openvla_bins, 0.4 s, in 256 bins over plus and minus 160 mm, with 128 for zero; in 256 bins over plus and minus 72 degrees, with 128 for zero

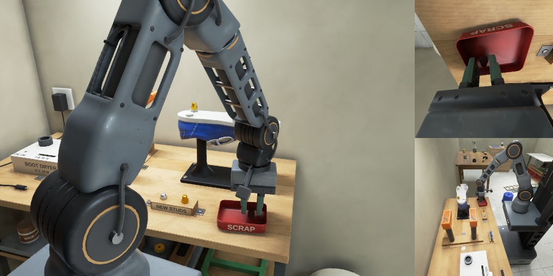R 101 156 730, 0 92 38, -99 -6 14, 23. Base. Camera 1203, -1 -92 -39

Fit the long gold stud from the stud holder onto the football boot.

86 87 121 128 132 129 61 128 128 128
